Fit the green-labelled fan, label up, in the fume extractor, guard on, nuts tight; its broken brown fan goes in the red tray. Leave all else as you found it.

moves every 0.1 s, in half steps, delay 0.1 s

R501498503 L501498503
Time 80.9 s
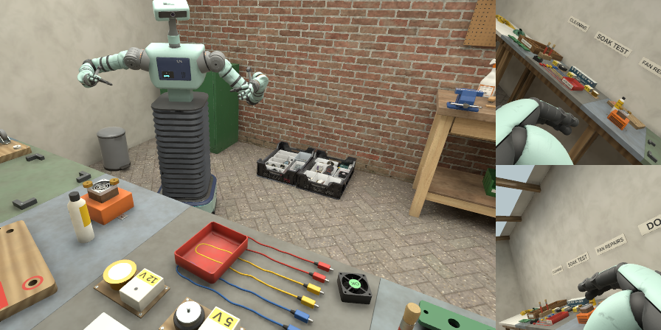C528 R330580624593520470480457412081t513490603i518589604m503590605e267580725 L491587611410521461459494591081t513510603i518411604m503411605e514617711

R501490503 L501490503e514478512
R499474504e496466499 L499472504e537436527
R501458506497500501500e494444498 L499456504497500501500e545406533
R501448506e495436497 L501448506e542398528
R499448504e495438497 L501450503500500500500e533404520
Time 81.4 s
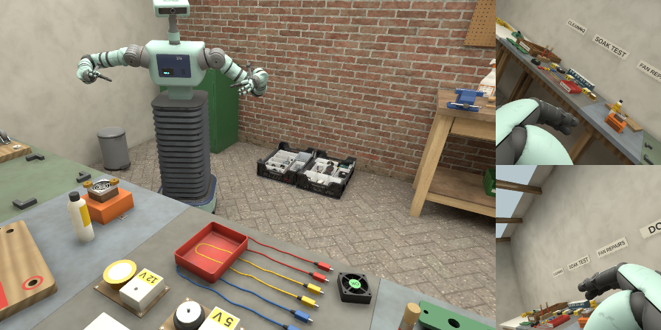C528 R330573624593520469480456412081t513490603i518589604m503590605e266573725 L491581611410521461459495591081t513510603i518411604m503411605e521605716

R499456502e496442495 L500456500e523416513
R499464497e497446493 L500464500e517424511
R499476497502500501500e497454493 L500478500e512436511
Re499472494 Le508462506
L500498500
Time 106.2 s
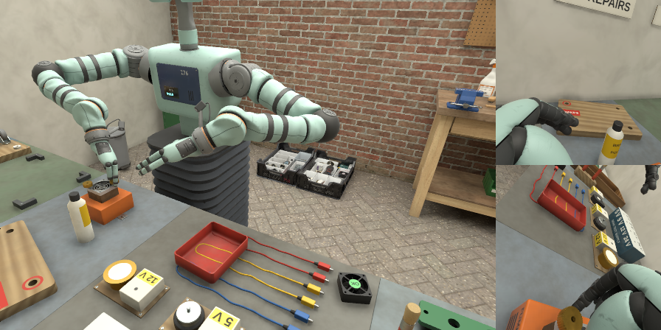C528 R408611441499600502546502411018t513519604i512561605m506538558e340551506 L449582414429557541550500586081t513510603i518411604m503411605e557569450

R500496500497610501500m500500502
R500496500499612502500m500500502
R502496501499612502500i500498500m500500502
R501496503499610502500t500504500i500494500
R499496504501608503500e589452442
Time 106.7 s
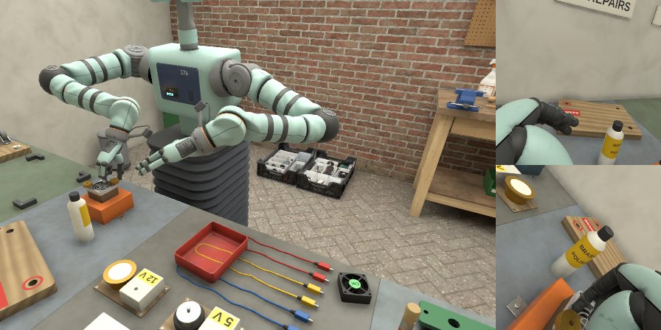C528 R408611440501600500447501415017t513518604i512560606m505537561e352552495 L449582414429557541550500586081t513510603i518411604m503411605e557569450

R498496503501578503500i501494500
R499494502501534503500t500501500
Rt502509498i502489497m500500499
Rt503518495i503482493m500500497
Rt502515496i502486495
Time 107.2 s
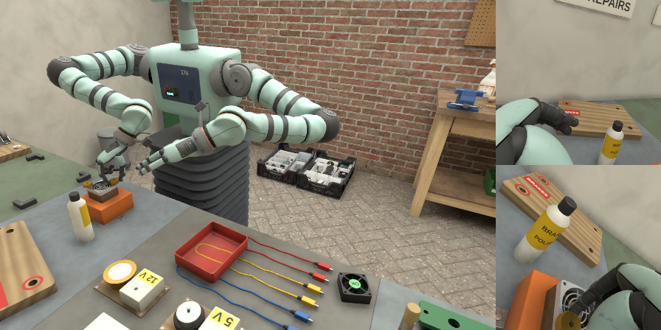C528 R408611440500600500415500447012t512521604i513554605m505537562e365544486 L449582414429557541550500586081t513510603i518411604m503411605e557569450

R501498503500468500500t502510498i501492498m500500497
R501498503500422500500i500493498m500500497
R499496504501396498500
R498498503499390497500t501512497i501489496m500500497
R498498503498390499500t500514496i502485495
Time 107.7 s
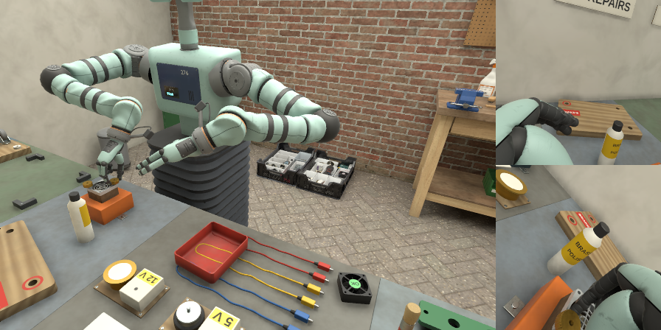C528 R408611440500600501459501409011t514522604i513554605m505537557e354552493 L449582414429557541550500586081t513510603i518411604m503411605e557569450

R499498504498390499500t500516495i503484494m500500498
R499498504500390500500t499518494i503481493m500500498
R499498504501392498500t499519493i504479491m500500498
R498498503499394497500i504478491m500501498
R496496502499396497500i504477491
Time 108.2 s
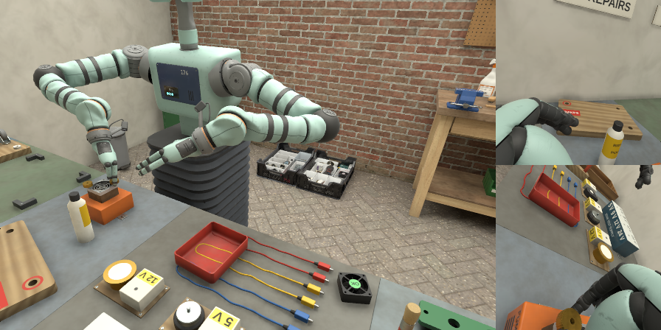C528 R408611440498600501557502418009t514524604i513555605m505537554e340554506 L449582414429557541550500586081t513510603i518411604m503411605e557569450

R496496502501396498500t500518494i503478491
R498496503501392498500
R498496503502390497500
R498498503502388497500
R498496503501388498500
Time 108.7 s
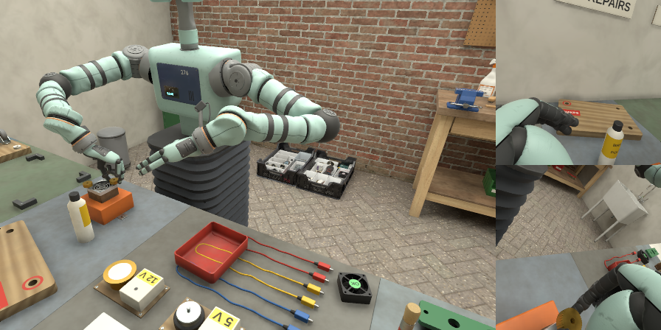C528 R408611440499600500600501504010t514525603i512556605m505538553e347559500 L449582414429557541550500586081t513510603i518411604m503411605e557569450

R498496503500390500500
R499496502500416500500t500508498i502488497
R499496502502462501500t501500500i500499500
R498496503501516503500t501499500i500501500
R497496505499568502500t500499500i500502500
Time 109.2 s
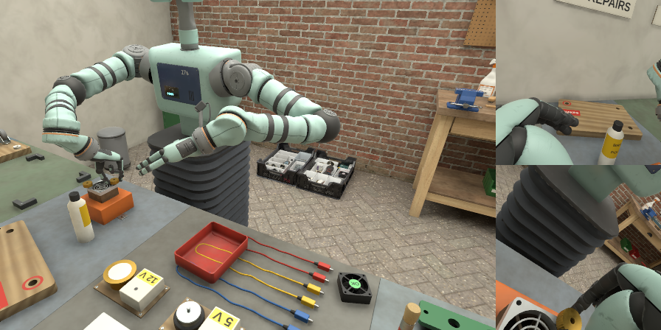C528 R408611440500600500575500566012t514523604i512557606m505538553e364559488 L450582414429557541550500586081t513510603i518411604m503411605e557569450

R498498503500598500500t500498500i500501500e421506550
R498496503500608500500t500498500i500502500
R501496503500612500500t500497500i500502500
R502496501498614499500i500502499
R501496503498610499500
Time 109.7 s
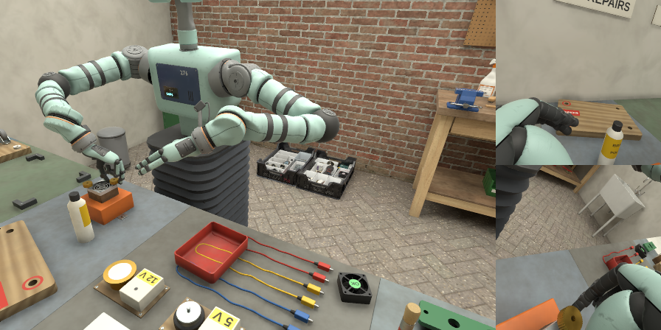C528 R408611440498600501598502479016t514521604i512561606m505538553e346558501 L449582414429557541550500586081t513510603i518411604m503411605e557569450

R501496503499604497500t499498500i500500499m500499504
R503496507499600497500i500499500m500498506e489480509
R503496507498602499500t499498501m500498506e501518503
R500496500497606498500m500500505
R498496499496610499500m500501504
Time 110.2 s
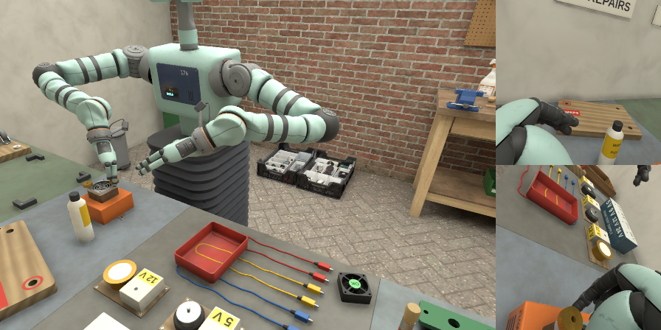C528 R408611441499600502537502407018t513518604i512561605m505536559e340552506 L449582414429557541550500586081t513510603i518411604m503411605e557569450

R502496501497612501500m500500502
R502496501499610502500m500500502
R502496501500610500500t500505500i501497500e577472436
R499496502501612503500t500506500i501496500
R498496503501598503500i500496500
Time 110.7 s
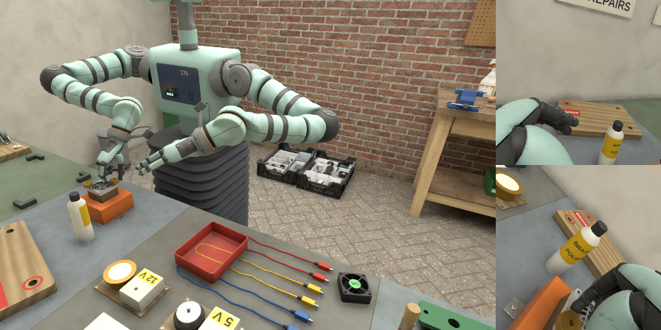C528 R408611440502600500438501421016t513520605i513559605m505536562e354552493 L449582414429557541550500586081t513510603i518411604m503411605e557569450

R499494504501554503500t500500499i500496500
R498496503501518503500t501500499i500496500
Rt501505499i500498500
Rt501513497i501492497m500500498
R501498503501486498500t502521495i502486495m500500497
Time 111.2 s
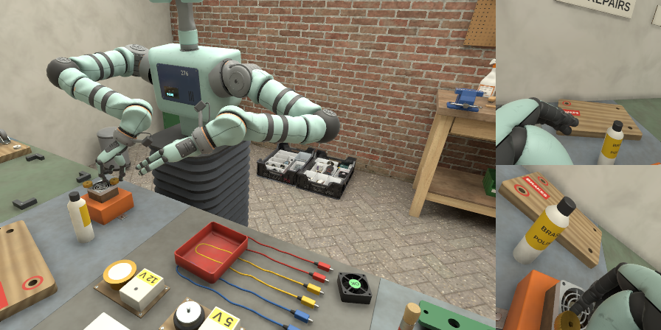C528 R408611440500600500415500447013t512520604i513555605m505536562e365545486 L449582414429557541550500586081t513510603i518411604m503411605e557569450

R501498503501444498500t503524492i503482493
R499498502500408500500t503523492i503482493m500500497
R498498503500394500500i503481493m500500497
R498496503500390500500
R499498502498388499500m500500497
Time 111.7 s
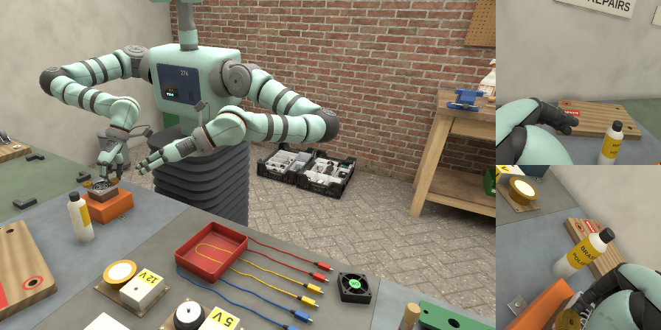C528 R408611440500600501468501405009t514524604i513554605m506536558e352554495 L449582414429557541550500586081t513510603i518411604m503411605e557569450

R499498502499390497500t500521492
R498498503501392498500
R498498503501394498500t499520493i504480492m500500498
R499498502499394497500
R497498501499396497500
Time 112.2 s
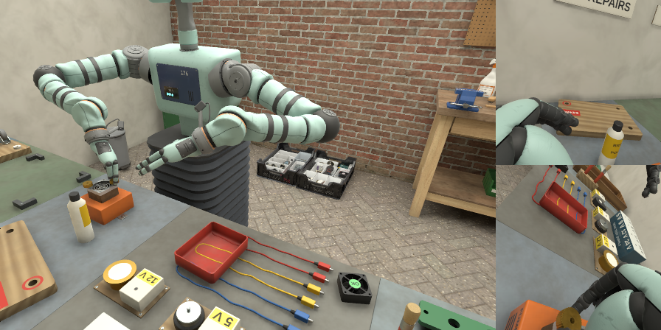C528 R408611440498600501564502424009t514525604i514556605m506536554e340554506 L449582414429557541550500586081t513510603i518411604m503411605e557569450

R499498502501394498500
R499498502501390498500m500501499
R499498504502388497500
R499496504501390498500
R499496502500390500500
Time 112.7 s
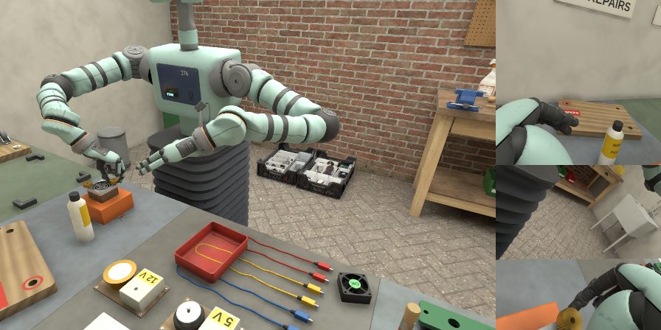C528 R408611440500600500599500515009t511526604i516556605m506537553e348560499 L449582414429557541550500586081t513510603i518411604m503411605e557569450

R499496502500398500500t503514496i501483494
R499496504502438501500t501505499i500494499
R498496503501488503500t500499500i500501500
R497498505499542502500t500499500i500502500
R497498505499586502500t500499500i500502500e431506543
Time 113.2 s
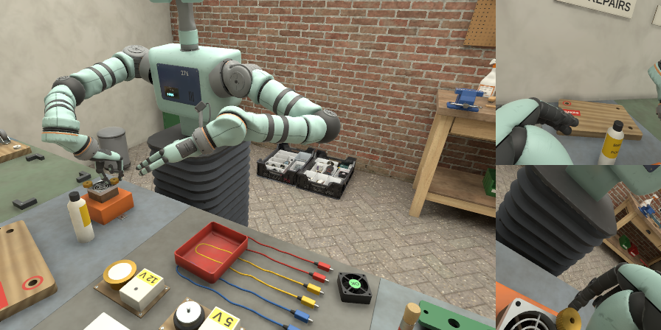C528 R408611440500600500578500562011t511524604i516558605m506537553e364559488 L450582414429557541550500586081t513510603i518411604m503411605e557569450

R498496503500606500500t501498500i500502500
R499496502500610500500i500502500
R501496503498612499500
R501498503498612499500
R501496503498608499500t500499500m500500501
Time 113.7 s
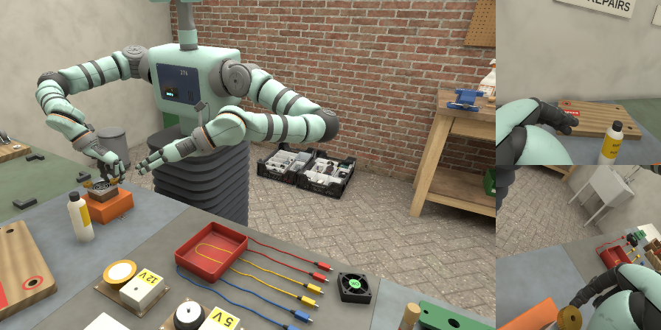C528 R407611440498600501595502469015t511522604i516561605m506537553e345558502 L449582414429557541550500586081t513510603i518411604m503411605e557569450

R502496504498602499500t500497500i499500500m500499502
R503496507499602497500t501497500i498499500m500500505e498498503
R501496503499608497500t501497500i497499500m500499506
R500496500496612499500i498500500m500500505
R500496500497612501500m500500504
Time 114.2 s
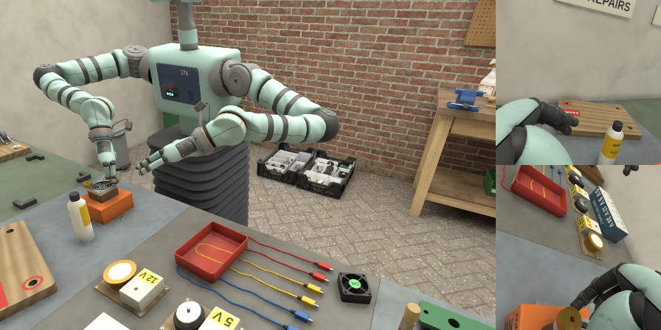C528 R408611441500600502525502403017t512519604i514560605m506536558e341553505 L449582414429557541550500586081t513510603i518411604m503411605e557569450

R500496500497612501500m500500503
R502496501499612502500t501501501i500498500
R501496503501610503500t501504501i500495500
R498496503501606503500i499495500
R498496503501574503500t500505500i499495500
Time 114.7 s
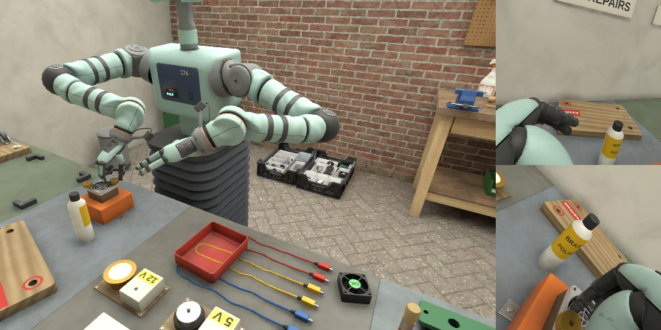C528 R408611440501600500429501429015t513520605i513558605m506536562e357551491 L449582414429557541550500586081t513510603i518411604m503411605e557569450

R499494504501530503500i500498499
R498496503t501510497i501492497m500500499
Rt502518494i503485494m500500497
R499496502500498500500t502524491i503480492
R501496503500464500500t502523492i503482493m500500497
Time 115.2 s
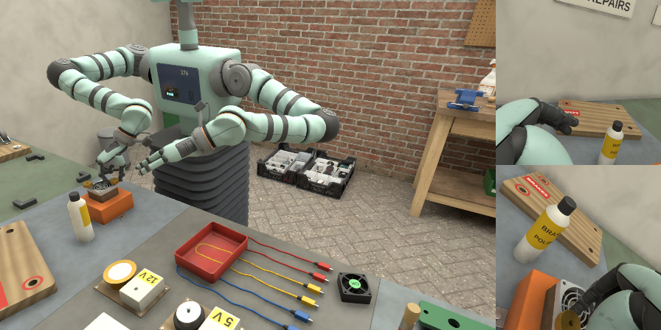C528 R408611440500600500415500447011t513522604i513553604m506536560e365546486 L449582414429557541550500586081t513510603i518411604m503411605e557569450

R499496502501418498500t502523492i503482493m500500497
R498496503501394498500i504481493e416550557
R498496503498390499500m500500497
R498498503498390499500i503481493
R501496503498390499500
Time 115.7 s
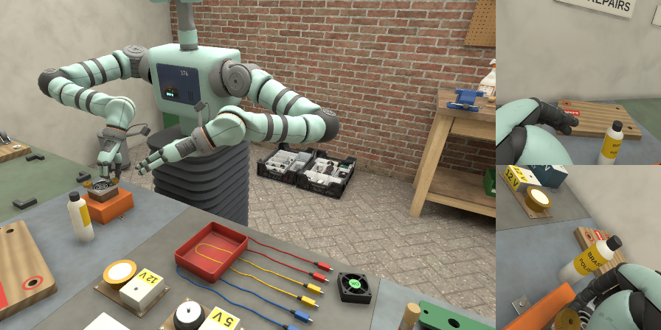C528 R408611440500600501480501402009t512523604i517554605m506536556e349555497 L449582414429557541550500586081t513510603i518411604m503411605e557569450

R501498503500392500500i500480492m500500498
R499498504501392498500
R498498503501394498500
R496498502501396498500t504520493m500501499
R496496502501396498500
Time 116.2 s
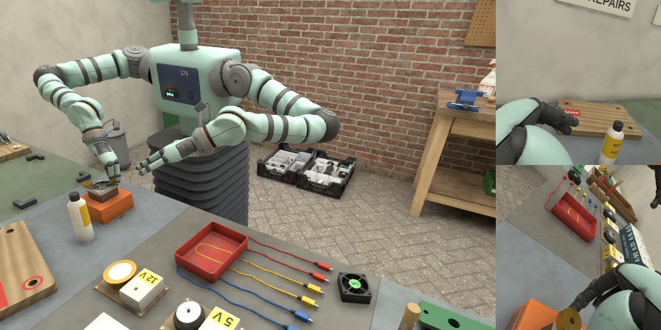C528 R408611440498600501573502432009t512525604i515555605m506536554e340554506 L449582414429557541550500586081t513510603i518411604m503411605e557569450

R499496502501392496500
R498498503502388497500
R499496504501388498500
R499496504500390500500
R499498504500390500500t503517494
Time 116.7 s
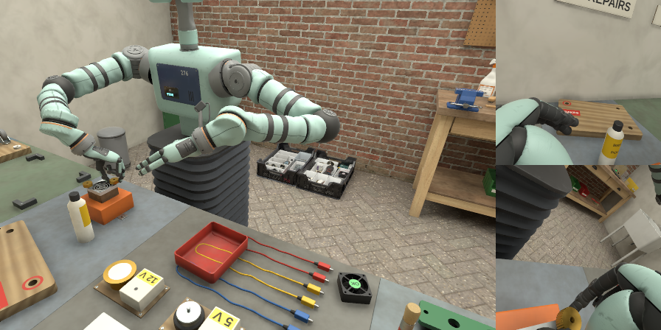C528 R408611440500600500596500527009t513525604i515556605m506537553e351560497 L449582414429557541550500586081t513510603i518411604m503411605e557569450

R498496503500420500500t502509498i500489497
R498496503501466503500t501500500i500501500
R497496505501522503500t500499500
R497496505499572502500t500499500i501502500
R497498505500600500500t500498500i501502500e422506551
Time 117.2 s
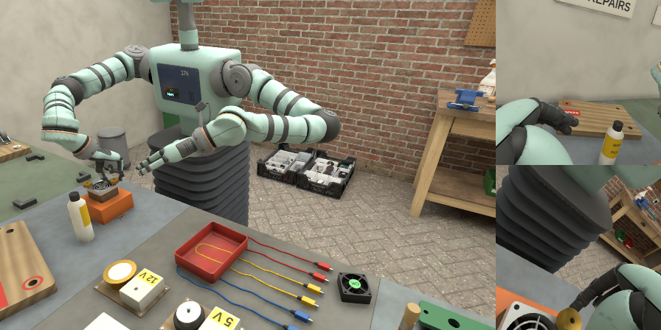C528 R408610440500600500584500555012t513523604i515558605m506537553e362559489 L449582414429557541550500586081t513510603i518411604m503411605e557569450

R498498503500610500500t500497500i500502500
R501496503498612499500i500502500
R502496501498612499500t500499500
R502496501498610499500
R501496503498604499500t500498500m500500502
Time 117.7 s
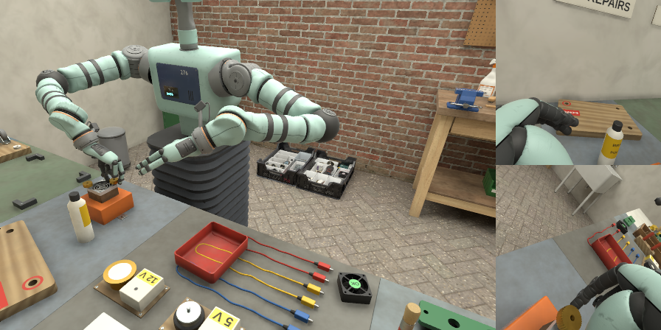C528 R408611440498600501590502457016t513521604i515561605m506537553e343557503 L449582414429557541550500586081t513510603i518411604m503411605e557569450

R503496507499602497500t500497500i499499500m500500505e489484509
R503496507499606497500i498499500m500499506e503520499
R501496503497610498500m500499506
R500496500496612499500i499500500m499500504
R500496500497612501500m499500503
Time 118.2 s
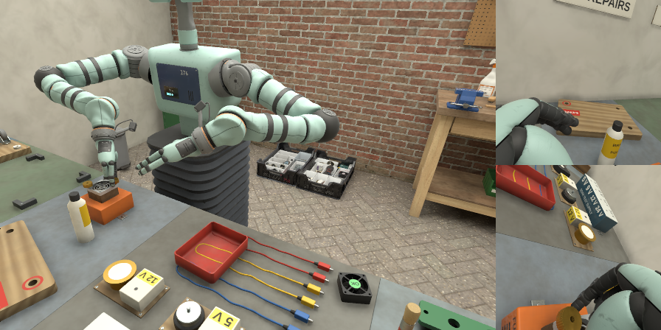C528 R408611441500600501513501401018t513518604i513560605m506536560e342554505 L449582414429557541550500586081t513510603i518411604m503411605e557569450

R500496500499610502500
R501496503501610503500t500504500i500495500e580470435
R501496503501610503500
R501496503501590503500t500504500
R499494504501548503500t500501500
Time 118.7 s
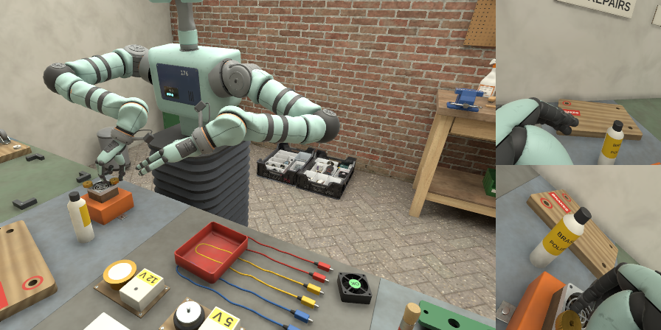C528 R408611440501600500422500437014t513520604i513557605m505536562e359549489 L449582414429557541550500586081t513510603i518411604m503411605e557569450

Rt501507499i501493498m500500499
Rt502516496i502485495m500500497
Rt502522493i503480492
R499498502500478500500m501500497
R499498502501436498500t502523492i502481492m501500497
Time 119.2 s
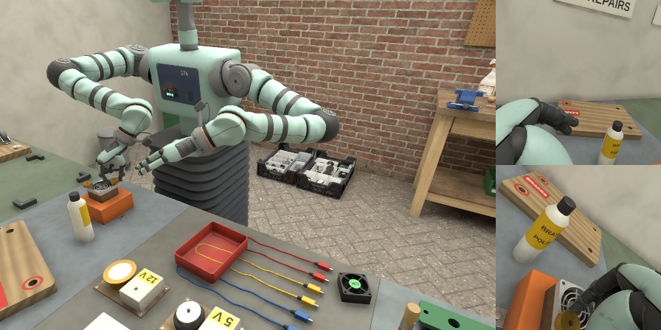C528 R408610440500600500416500445010t513522604i514553605m505536559e365546486 L449582414429557541550500586081t513510603i518411604m503411605e557569450

R498498503501404498500
R498498503498392499500m500500497
R498498503498388499500
R499498504498388499500e437510559
R499498504500388500500t500521493m500500498
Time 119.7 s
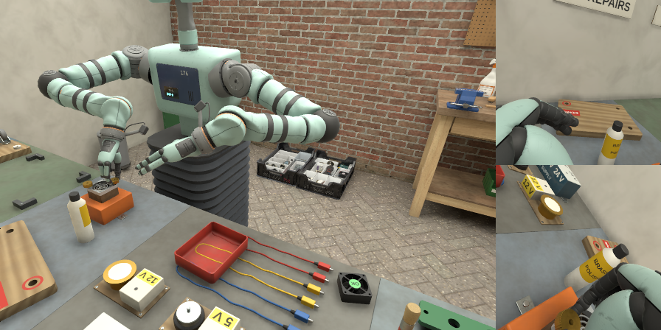C528 R408611440500600501493501400010t515523604i513554604m506536555e347557499 L449582414429557541550500586081t513510603i518411604m503411605e557569450

R498498503501388498500
R498498503501390498500
R496498502499394497500t499519493i504478492m500501499
R496498502499396497500
R497498501501394498500
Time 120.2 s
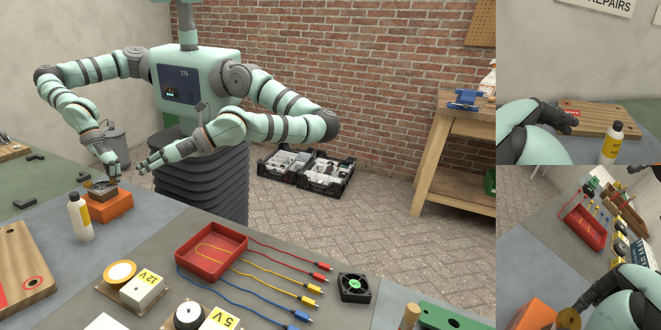C528 R408611440498600500582501442009t515525604i513556605m506537553e340554506 L450582414429557541550500586081t513510603i518411604m503411605e557569450

R499498502502390497500
R498498503502388497500
R498498503501388498500
R501498503502390501500
R501496503502408501500t501511497i501486496
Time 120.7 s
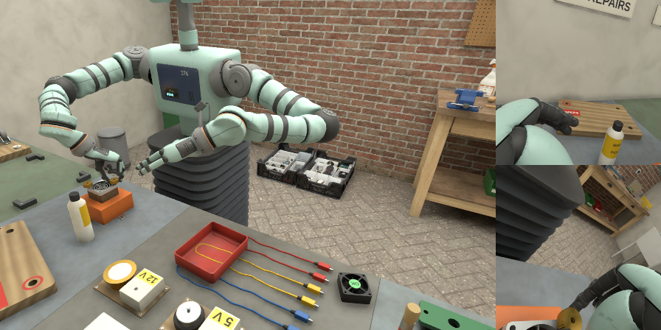C528 R408611440500600500591500541009t512526603i514556605m506537553e354560495 L449582414429557541550500586081t513510603i518411604m503411605e557569450

R498496503500452500500t501502500i500498500
R498496503499504502500t501500500i500501500
R498496503501558503500t500499500i500502500
R498498503500594500500t500498500i500502500
R498498503498608499500t500498500i500502500e421504557
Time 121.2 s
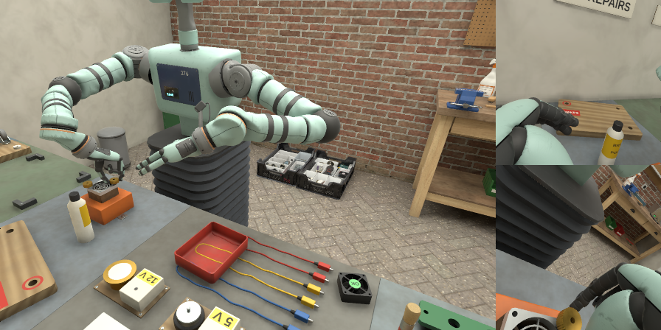C528 R408610440499600500590501543012t513523604i514559606m506537553e359560491 L449582414429557541550500586081t513510603i518411604m503411605e557569450

R499498504500610500500t500498500i500502500
R501496503500612500500
R502496501498610499500
R501496503498606499500t500498500m500500501
R501496506499602497500t500497500i499499499m500499505
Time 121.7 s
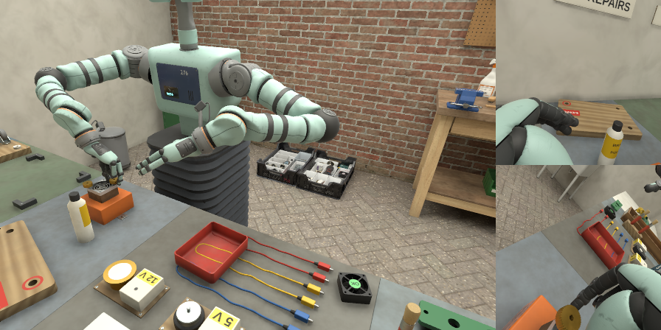C528 R408611440498600501584502445015t513522604i514561606m506537553e342555505 L449582414429557541550500586081t513510603i518411604m503411605e557569450

R504496505499602497500i499499500m500500505
R501496503498604499500m500500505
R500496500496608499500t500498500i499500500m500500505
R500496500497610501500
R500496500499612502500t500499501
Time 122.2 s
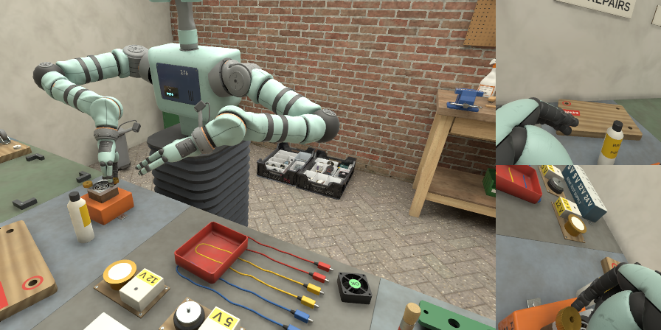C528 R408611441501600501500501400018t512518604i513560605m506537560e343551503 L449582414429557541550500586081t513510603i518411604m503411605e557569450

R502496501499612502500t501502501i500497500m500500501
R501496503499610502500t500504500i500495500
R498496503501602503500t500505500
R498496503501566503500t500505500i500495500
Rt500502500i500498500
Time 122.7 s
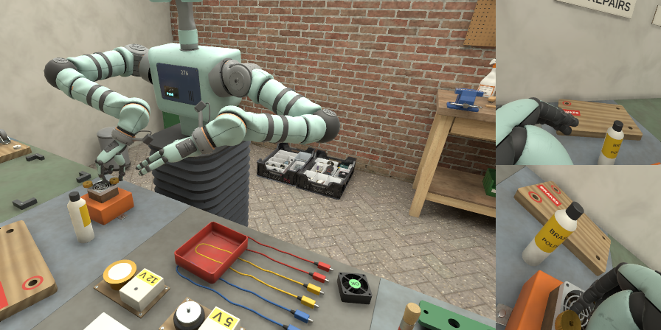C528 R408610440501600499418500443014t512520605i513556605m506536562e362545488 L449582414429557541550500586081t513510603i518411604m503411605e557569450

Rt502510498i501492498m500500499
Rt503518494i503484494m500500497
R501496503500492500500t503522492i503481492
R502496501500454500500t502519494i502484494m500500497
R499498502500414500500t502516495i501486495m500500497
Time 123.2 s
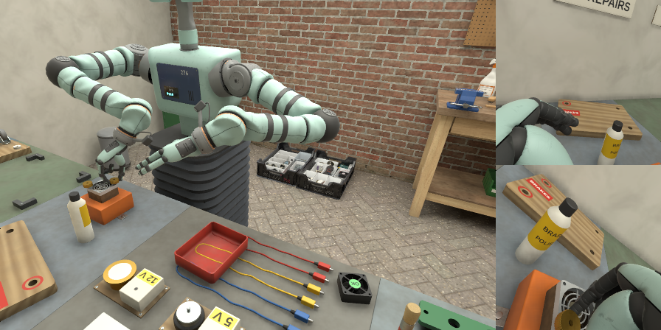C528 R408610440500600500419500441010t512523604i513554605m506537559e365544486 L449582414429557541550500586081t513510603i518411604m503411605e557569450

R498496503500394500500t502509498i501492498
R498496503500390500500t502511497i502491497m500500497
R499498502500390500500t501512497i502489497
R501498503501390498500t499513496i502488496m500500498
R499498504501390498500m500500498e460486538
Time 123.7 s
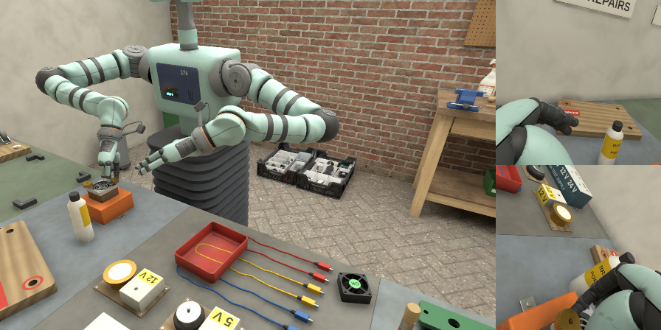C528 R408611440499600501505501400010t514523604i513555605m506537555e345554501 L449582414429557541550500586081t513510603i518411604m503411605e557569450

R499498504499394497500t499511497
R498496503499398497500t499510497m500501498
R496496502501400498500
R499496502501398498500
R499496502502392497500
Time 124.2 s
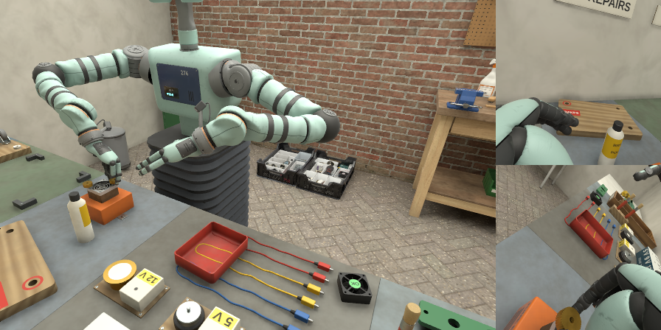C528 R408611440498600500586502449010t514524604i512556605m506538553e340552505 L450582414429557541550500586081t513510603i518411604m503411605e557569450

R498496503502390497500t498509498
R498496503502388497500
R499496504503388499500
R499496504502390501500t498507498i502487497
R499496502500424500500t500503499i501494499
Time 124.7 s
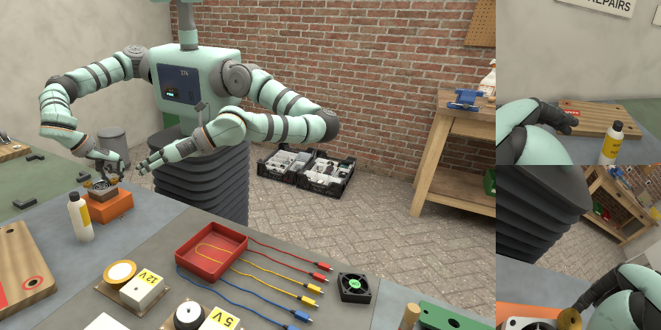C528 R408611440500600500587500549010t512525604i512556605m506538553e356559493 L449582414429557541550500586081t513510603i518411604m503411605e557569450

Rt501500500i500501500
R498496503499528502500t501499500i500501500
R497496505501578503500t500499500i500502500
R498496503500602500500t500498500i500502500e422502551
R501496503498610499500t500497500
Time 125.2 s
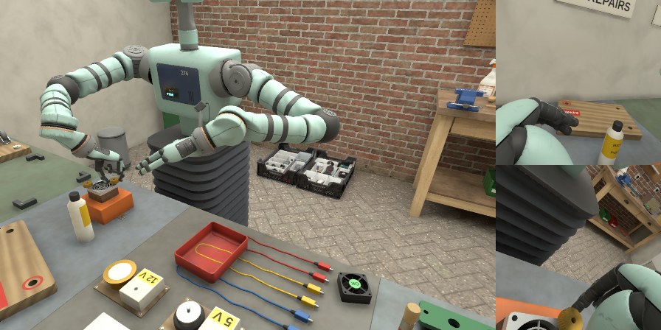C528 R408610440499600500593501536013t512523604i512560605m506538553e357559492 L449582414429557541550500586081t513510603i518411604m503411605e557569450

R501498503498612499500
R501498503499612497500
R501496503499608497500
R502494504499602497500
R503496507499598497500t500498500m500499504e491480506
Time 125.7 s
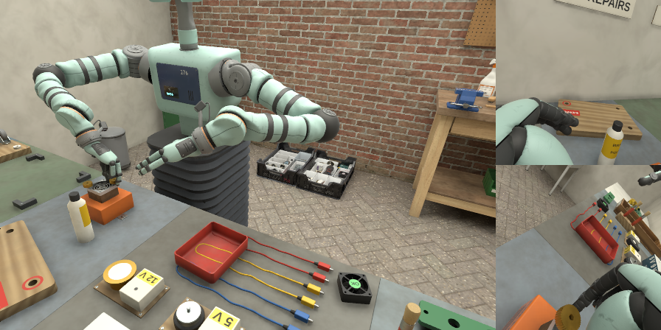C528 R407611440498600501579502439016t512521604i512561605m506538553e341552505 L449582414429557541550500586081t513510603i518411604m503411605e557569450

R501498506499600497500m500500505e503518499
R502496501498606499500m499500506
R500494500497610501500t501498501m499500505
R500496500497610501500m500500504
R500496500499610502500m500499503
